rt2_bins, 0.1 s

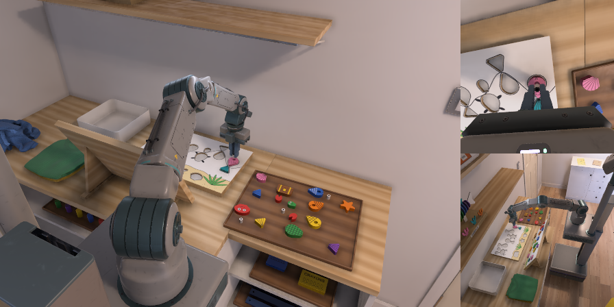R 721 120 66, 1 -1 -100, -10 -99 1, 11. Base. Camera -261 -325 861, 73 34 -59, 44 -90 2

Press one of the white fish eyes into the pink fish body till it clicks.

0 128 128 126 128 128 128 255 128 128 128
